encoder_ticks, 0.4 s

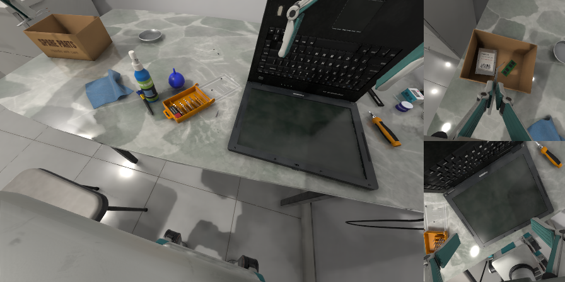R joints 157 25 -81 97 -115 133 -132, 600 -110 175, 1 -1 -100, -34 -94 0, 144. L joints 124 68 -38 67 115 -132 47, 708 716 151, 39 6 -92, 17 -99 1, 7. Torso joints 43. Camera 326 18 323, 48 14 -87, 27 -96 0
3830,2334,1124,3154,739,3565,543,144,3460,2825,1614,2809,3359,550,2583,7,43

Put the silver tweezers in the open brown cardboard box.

3829,2334,1124,3153,739,3565,543,144,3510,2699,1633,2547,3130,686,2349,0,43
